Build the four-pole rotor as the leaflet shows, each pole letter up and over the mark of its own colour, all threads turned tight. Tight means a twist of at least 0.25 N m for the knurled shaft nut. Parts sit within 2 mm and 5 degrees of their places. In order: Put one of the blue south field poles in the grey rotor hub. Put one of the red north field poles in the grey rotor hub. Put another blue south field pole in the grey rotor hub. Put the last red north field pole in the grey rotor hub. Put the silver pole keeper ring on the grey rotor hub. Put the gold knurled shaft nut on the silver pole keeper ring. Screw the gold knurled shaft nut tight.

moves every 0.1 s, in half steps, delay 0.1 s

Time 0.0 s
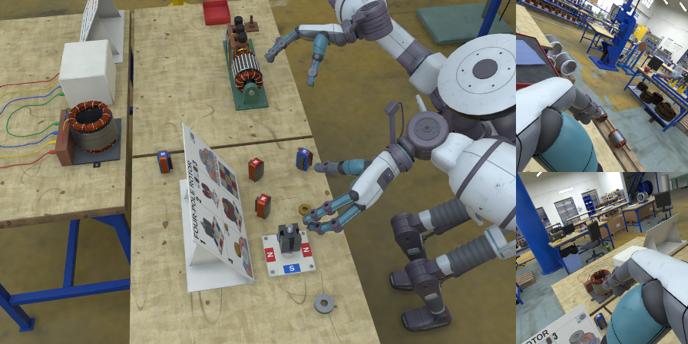C549 R518706519444561445425490565119t521486652i530630654m506630655e576723635 L526701405417552520521496598119t521514652i530370654m506370654e663689349

hold
R500494500e488510493 L500494500e506490504
R502480499e466524481 L503482501e515468513
R504466498e454528469 L504464500e523444520
R503452501501500502500e450524462 L504450500e527430523
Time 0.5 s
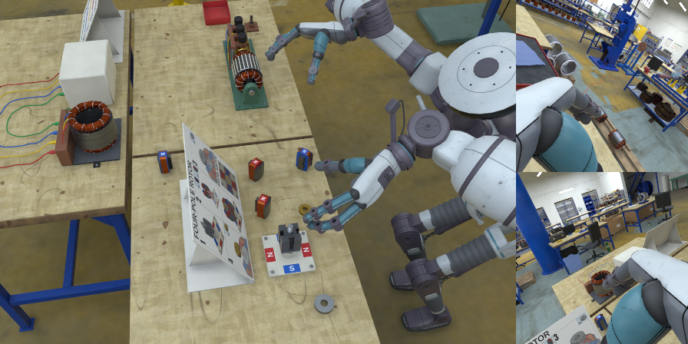C549 R519703519444561445425490565119t521486652i530630654m506630655e573725633 L526699406417551520521496598119t521514652i530370654m506370654e664687350

R503442501e451516455 L503442501e525426524
R502446499e463506460 L502446499e519432520
R498452496e472496465 L499452498e515438517
R496458497e477492471 L499458498e513444514
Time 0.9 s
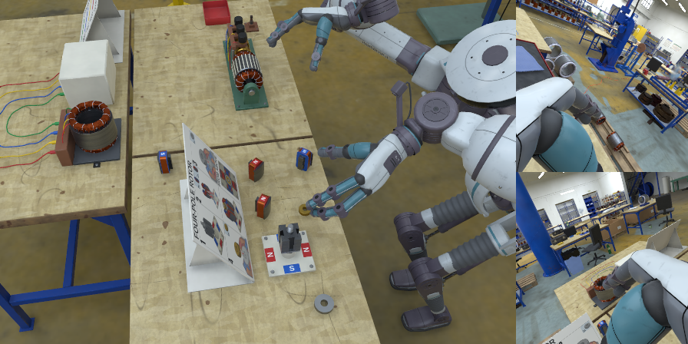C549 R519692519443561445425489565119t521486652i530630654m506630655e564728626 L526688406417551520522496598119t521514652i530370654m506370654e669673354

R497460499e479494470 L500460500e511446513
R500460500e479494470 L500458500e511446513
R500458500e479496466 L500458500e511444513
R499458498e477496462 L498458501e510442515
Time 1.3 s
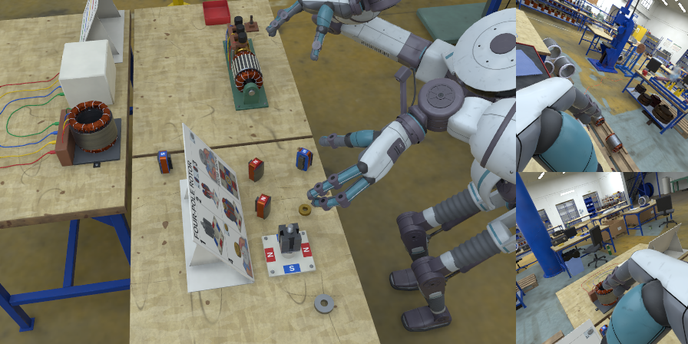C549 R519684519443561445425489565119t521486652i530630654m506630655e560727620 L526679406417552520522496598119t521514652i530370654m506370654e671662357

R496466497e485492474 L497466499e509444514
R495482498e497488490 L497480499e506452513
R497496499 L497494499e503474507
R500502500499500498500 L498502501
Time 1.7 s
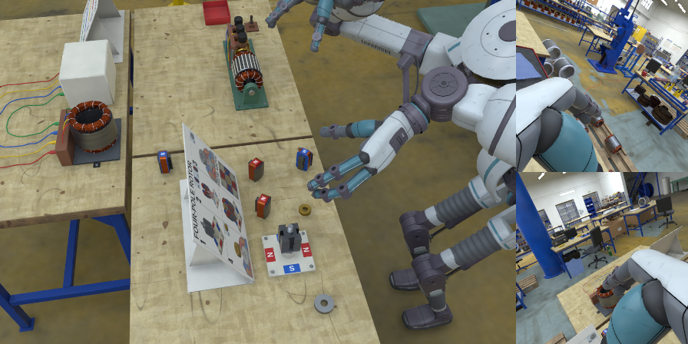C549 R518678519443561445425489565119t521486652i530630654m506630655e557725615 L526674405417552520521496598119t521514652i530370654m506370654e673651360

hold
hold
hold
hold
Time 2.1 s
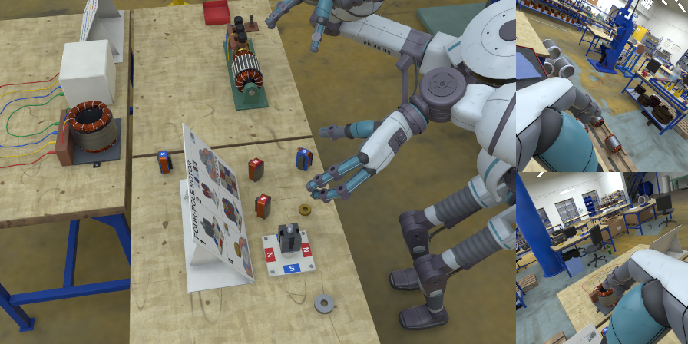C549 R518678519444561445425490565119t521486652i530630654m506630655e557725615 L525674406417552520521496598119t521514652i530370654m506370654e672650360

B507496500
B519488500
B534479500
B543473500
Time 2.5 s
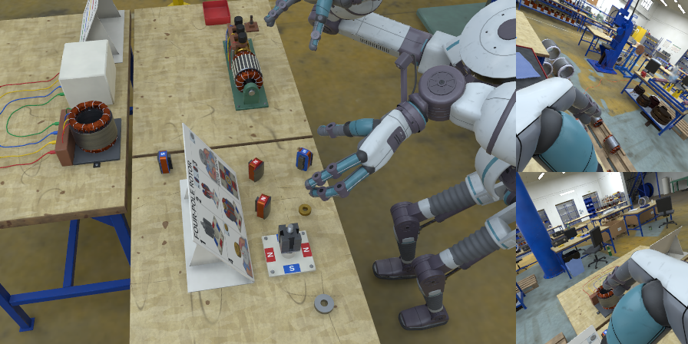C549 R516677520443561445425489565119t521486652i530630654m506630655e555725616 L523673407416551520522496598119t521514652i530370654m506370654e670650361

B546472500
R489504505 B540475500
B529483500
B513492500
